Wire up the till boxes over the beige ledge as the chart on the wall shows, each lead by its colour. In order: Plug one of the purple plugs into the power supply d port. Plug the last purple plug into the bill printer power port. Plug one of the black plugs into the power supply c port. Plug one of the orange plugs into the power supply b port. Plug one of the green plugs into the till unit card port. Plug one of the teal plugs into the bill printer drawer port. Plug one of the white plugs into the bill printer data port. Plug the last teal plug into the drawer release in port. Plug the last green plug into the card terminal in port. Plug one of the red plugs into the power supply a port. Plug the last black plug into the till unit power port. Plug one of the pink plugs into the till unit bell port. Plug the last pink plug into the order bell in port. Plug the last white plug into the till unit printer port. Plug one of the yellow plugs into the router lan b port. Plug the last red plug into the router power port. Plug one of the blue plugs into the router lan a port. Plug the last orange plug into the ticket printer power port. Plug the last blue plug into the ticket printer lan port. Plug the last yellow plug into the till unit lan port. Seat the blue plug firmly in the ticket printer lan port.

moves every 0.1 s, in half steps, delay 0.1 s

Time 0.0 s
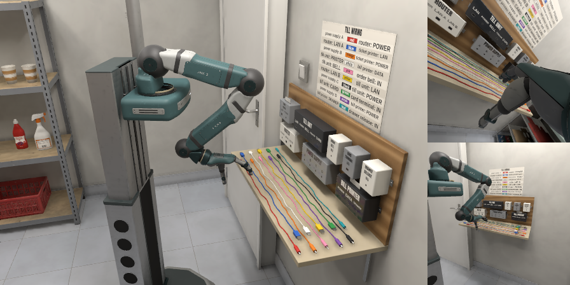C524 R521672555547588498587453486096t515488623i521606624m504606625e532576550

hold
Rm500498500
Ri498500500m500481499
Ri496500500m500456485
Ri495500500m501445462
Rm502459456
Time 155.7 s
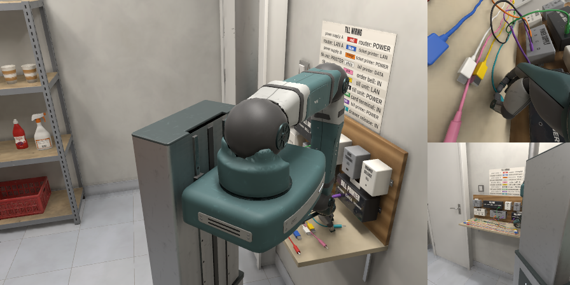C524 R599692497545589495510500599000t517534607i519551608m507544569e572555466

hold
hold
hold
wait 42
R490502498500498500500
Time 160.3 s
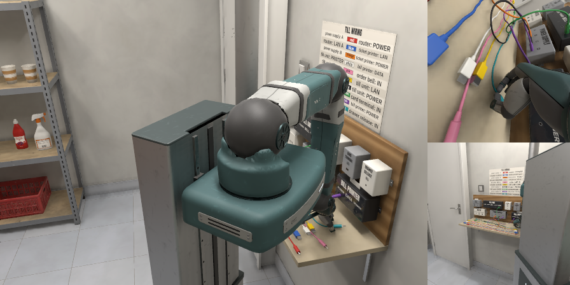C524 R599692497545589495510500599000t517534607i519551608m507544569e572555466

R479502498
R475502498500496500500
R477502497500496500500
R486502498
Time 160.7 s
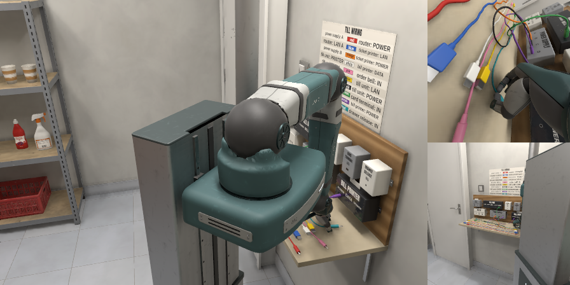C524 R596692497545589496509500600000t517534607i519551608m507544569e571555467

hold
R497502499
hold
Rt500502499
Rt500500499i500501499m500500501
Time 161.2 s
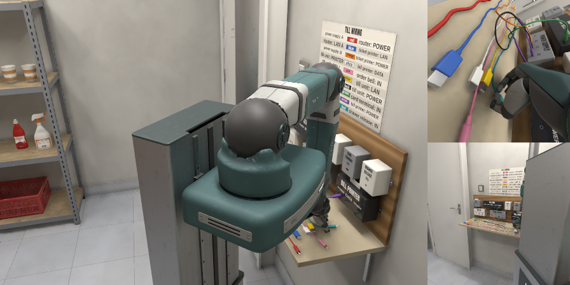C524 R595692497545589497508500600000t517534607i519551608m507544569e570555467

Rt500497500i499508500m500499503
Rt500495500i498513500m500499504
Rt500495501i498512501
Ri499509501m500500502
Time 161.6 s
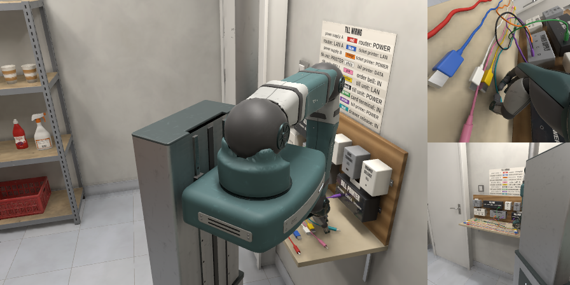C524 R594692497545589497508500600006t517531606i518560607m507543572e570555467

Rt500498500i499506500m500501502
hold
Ri500502500
Rt500502500i500498500
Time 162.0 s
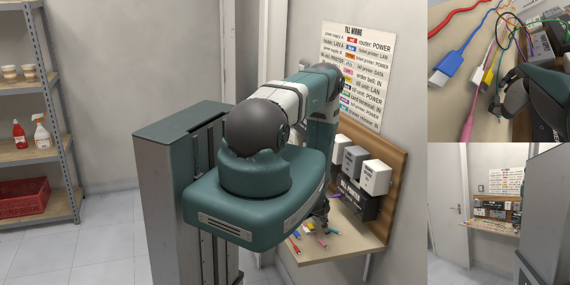C524 R594692497545589497508500600012t517529606i517568607m507544574e570555467

Rt501506498i501494498m500500497
Rt501507498i501493498
Rm500500497
Rt500504499i500497499m500500497
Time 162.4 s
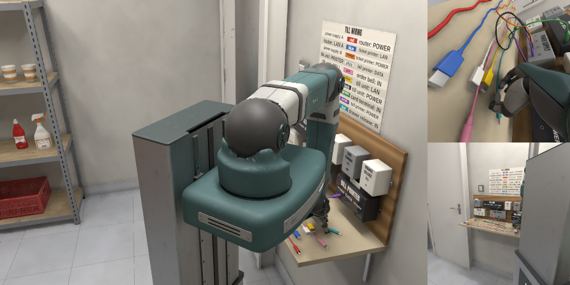C524 R594692497545589497508500600004t518534605i518562606m507544571e570555467

Rt499494502i499503502m499500502
hold
Rm500500502
Rm500500502
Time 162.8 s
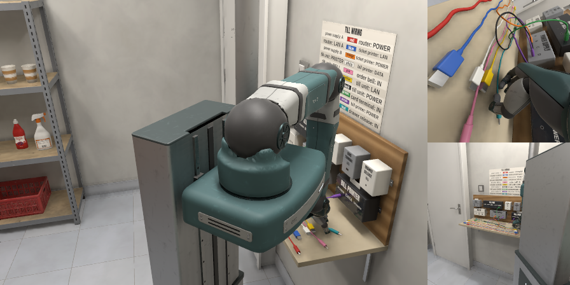C524 R594692497545589497508500600008t517530606i518563607m506543572e570555467

R500496500t501500500i500501501
R504480498499498498500
R508462499498498496500
R519458494499496492500
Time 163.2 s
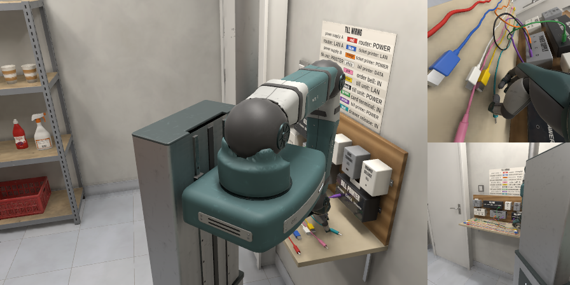C524 R595689497546589497507500600009t518530606i518564608m506543574e570553467

R526466490500496489500
R519482494499498492500
hold
hold
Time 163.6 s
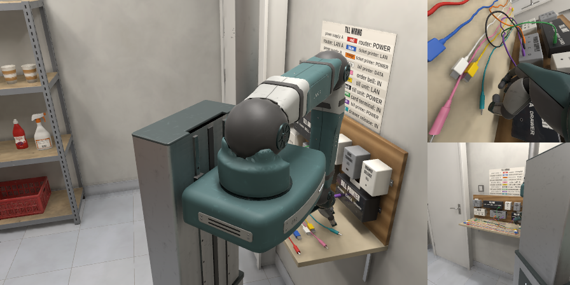C524 R599683496551586497505500600009t518530606i518565608m506543574e572547465

R500498500501502502500
R501500497504510509500
R502504495507520516500
R501504493509526520500
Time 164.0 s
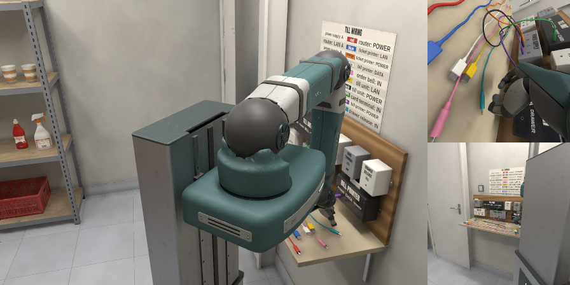C524 R599683495545589496512498599009t518530606i518565608m506543574e573547465

R501504493510526522500
R503504492509526520500
R503504492509526520500
R501504493511526519500
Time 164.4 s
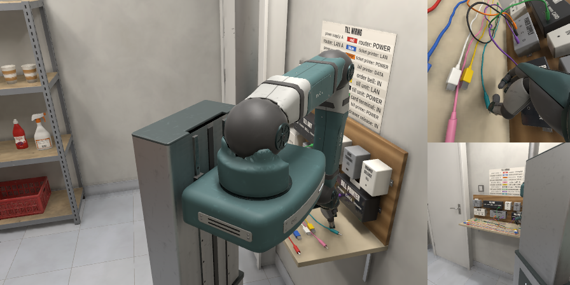C524 R599684494532595495529495595009t518530606i518565608m506543574e574547464

R501504493511528519500
R501504493509528520500
R502504495509526520500
R501504493509526520500
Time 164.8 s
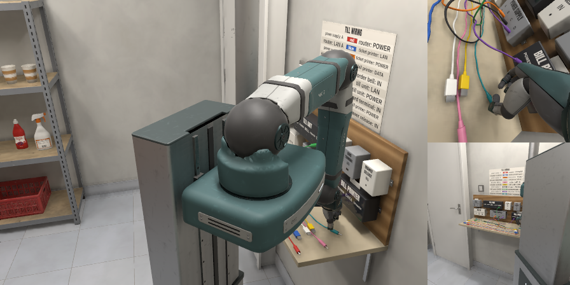C524 R599685493516599497549494587009t518530606i518565608m506543574e575547463

R501504493509528520500
R503504492508528518500
R503506492508526518500
R501516493506520515500
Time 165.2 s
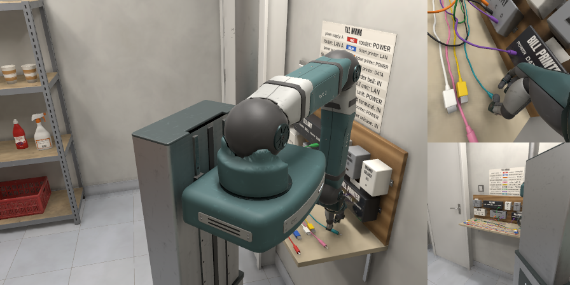C524 R598687491500600503568498573009t518530606i518565608m506543574e577547461

R500526496504514509500
R501526497504508505500
R499522498
R500510500500500500500
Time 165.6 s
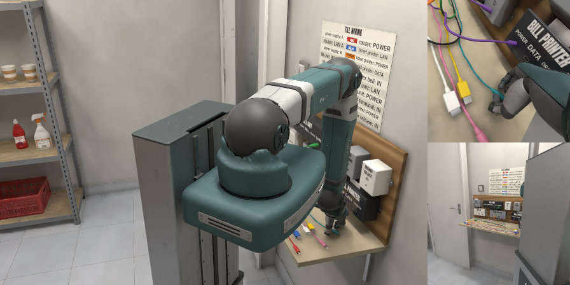C524 R598692491495600506574500568009t518530606i518565608m506543574e578552461

hold
R500500500
hold
Rt499505500i500495500
hold
Rt500504500i501495500
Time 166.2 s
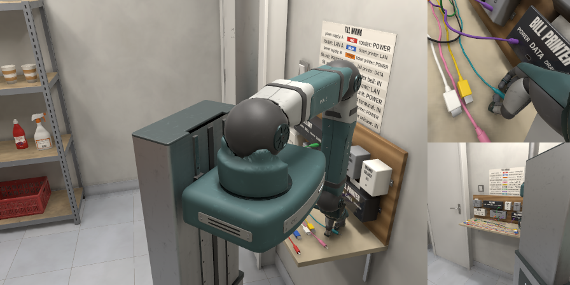C524 R598692491495600505573500568008t518531606i518564608m506543574e578552461

Ri501495500
Rt500501500i500495500
Rt500501500i500495500
Rt500499499i500499498
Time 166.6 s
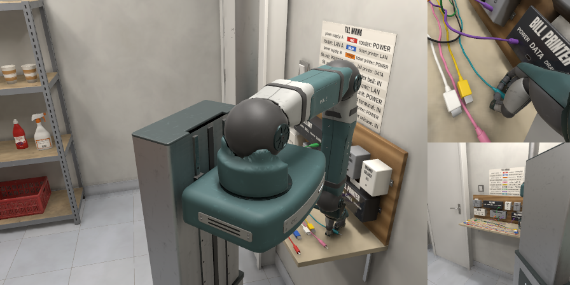C524 R598692491495600505573500568001t518535606i519558608m506543574e578552461

Ri500499498m500500497
Rt501503499i501497499
Rm500500497
Rt500503499i500498500m500500497
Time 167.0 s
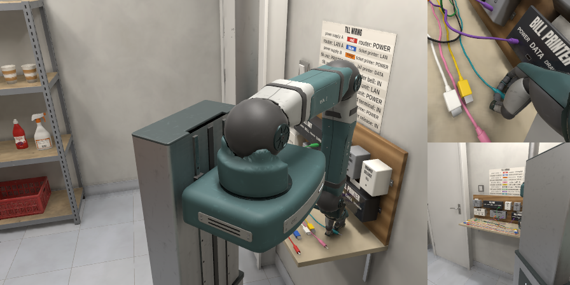C524 R598693491495600505573500568001t518534606i519556607m506543572e578552461

Rt500502499
R500500500499498498500
R500500500495488493500
R500500500489478490500
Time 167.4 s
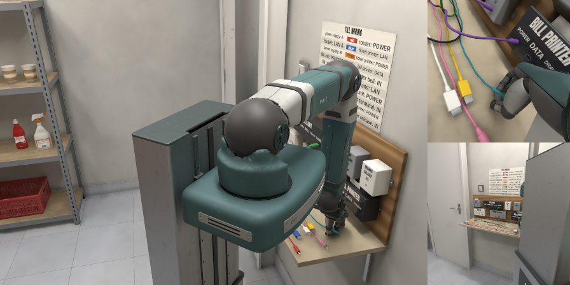C524 R598692491496600504572500569000t518534606i519556608m506543569e578552461

R500500500487474486500
R500500500489474485500
R500500500489474485500
R498500501488472483500
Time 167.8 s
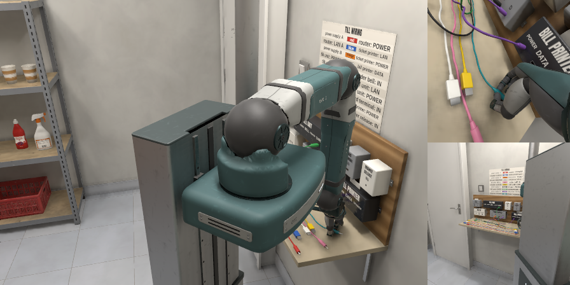C524 R599692491507600496558499582000t518534606i519556608m506543569e577552462

R498500501490472483500
R498502501490474483500
R498502501490474483500
R500502500492474482500
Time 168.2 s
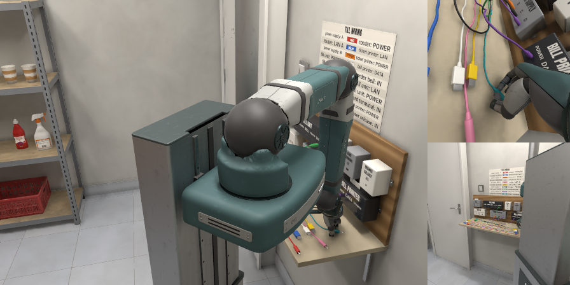C524 R599692491519598492542499591000t518534606i519556608m506543569e576552463

R499502498493476479500
R499502498495476478500
R497502499495476478500
R499502498496478480500
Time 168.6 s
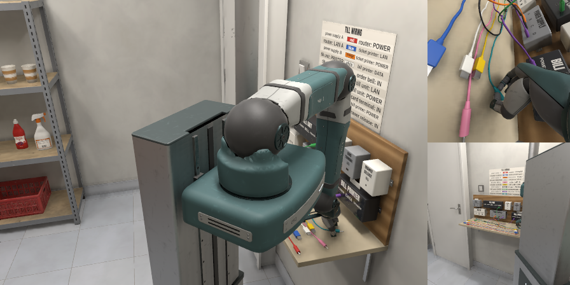C524 R600692491535593492524499597000t518534606i519556608m506543569e575553463

R500502500496486486500
R500502500
hold
hold
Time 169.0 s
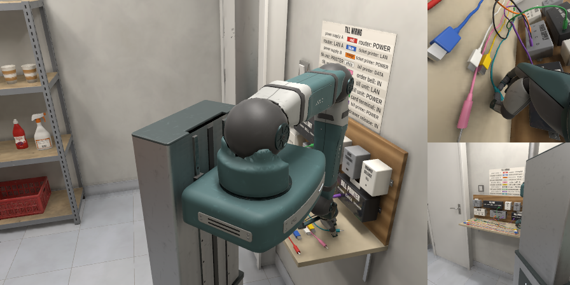C524 R600692491545589494513500599000t518534606i519556608m506543569e575555464

Rt500506498i501495498
Rt501511495i502490495m500500499
Rt501516491i503486491m500500497
R499498498
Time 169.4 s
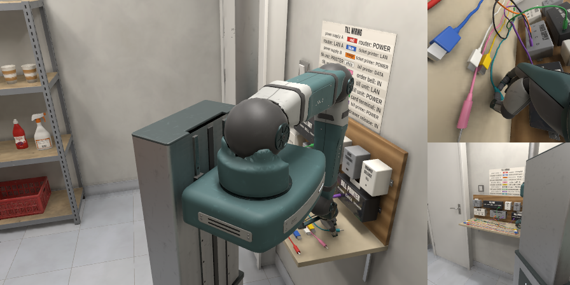C524 R600692491545589494513500599000t518535606i519556608m506543568e575555464

R499484498i503485491m500500497
R499468498496498502500m500501497
R498460496486492502500
R498458495477484502500
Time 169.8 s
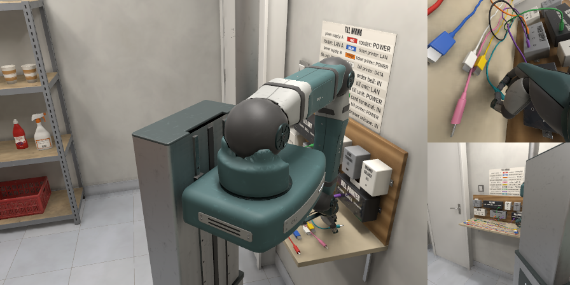C524 R600687491545589492512503599000t517536606i519555608m506544564e575551464

R496464495471480504500
R495472493469480505500
R495476493472478506500
R495480493472478506500
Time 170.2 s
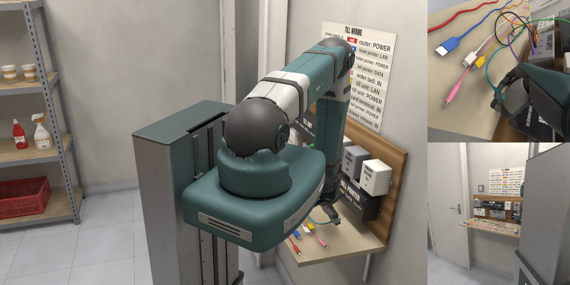C524 R599680489545587481497523597000t517536606i519555608m506544563e573539463

R497480493473478508500
R501480493473478508500
R507482495474478510500
R512484497474480510500
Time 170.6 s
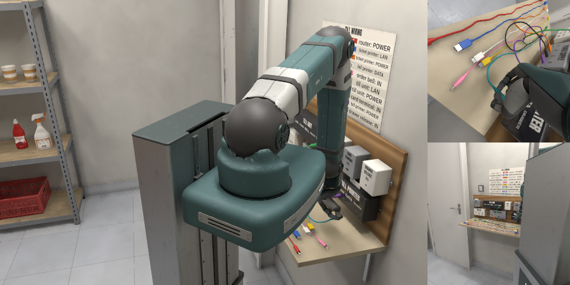C524 R598676487545584471479542589000t517536606i519555608m506544563e571533462

R527486501484488507500
R537492505491496504500
R526498504
hold
